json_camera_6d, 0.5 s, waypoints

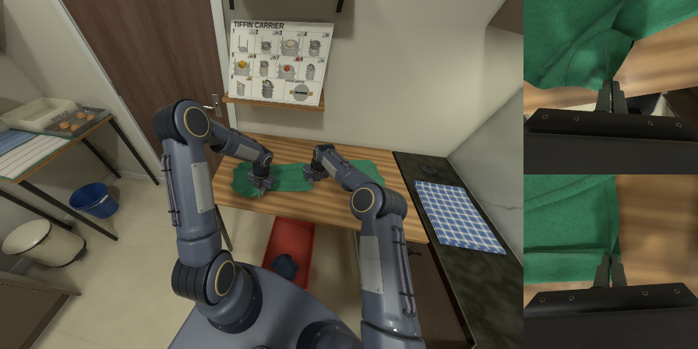R 247 38 875, 0 55 84, 100 1 -1, 4. L -1 77 804, 1 65 76, 88 35 -31, 2. Base. Head 29 49. Camera 719, 0 -66 -75
{"right": {"position": [0.247, 0.038, 0.875], "rotation": [0.013, -0.835, 0.550, 1.000, 0.011, -0.008], "gripper": 0.004}, "left": {"position": [-0.001, 0.077, 0.804], "rotation": [0.470, -0.669, 0.576, 0.883, 0.353, -0.311], "gripper": 0.002}, "base": [0.000, 0.000, 0.000], "head": [0.500, 0.850]}

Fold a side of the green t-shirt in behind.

{"right": {"position": [0.245, 0.035, 0.875], "rotation": [0.013, -0.839, 0.544, 1.000, 0.011, -0.008], "gripper": 0.002}, "left": {"position": [-0.004, 0.052, 0.795], "rotation": [0.596, -0.607, 0.526, 0.803, 0.446, -0.395], "gripper": 0.004}, "base": [0.000, 0.000, 0.000], "head": [0.502, 0.850]}
